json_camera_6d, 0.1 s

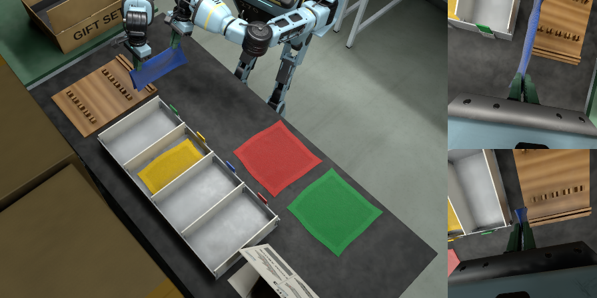R -333 -317 1648, -15 61 78, -66 -65 38, 6. L -200 -416 1705, -31 69 65, -66 -65 38, 7. Base. Camera 1479, 0 -50 -87
{"right": {"position": [-0.333, -0.317, 1.648], "rotation": [-0.739, 0.459, -0.494, -0.658, -0.650, 0.380], "gripper": 0.006}, "left": {"position": [-0.200, -0.416, 1.705], "rotation": [-0.686, 0.317, -0.655, -0.660, -0.650, 0.377], "gripper": 0.007}, "base": [0.000, 0.000, 0.000]}

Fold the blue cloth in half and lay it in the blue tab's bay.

{"right": {"position": [-0.333, -0.317, 1.648], "rotation": [-0.738, 0.459, -0.494, -0.658, -0.650, 0.379], "gripper": 0.007}, "left": {"position": [-0.200, -0.416, 1.705], "rotation": [-0.686, 0.317, -0.655, -0.660, -0.650, 0.377], "gripper": 0.008}, "base": [0.022, 0.025, 0.000]}
